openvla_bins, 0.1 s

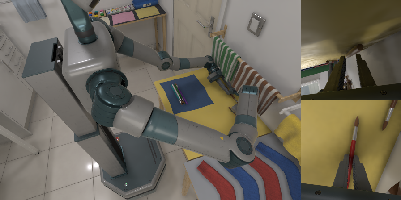R 528 106 971, 29 53 80, 86 -51 3, 11. L 527 -54 1093, 49 83 -28, 87 -48 12, 26. Base. Camera 1641, -9 -63 -77

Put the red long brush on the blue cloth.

128 128 128 128 128 128 17 128 128 128 128 128 128 51 128 128 128
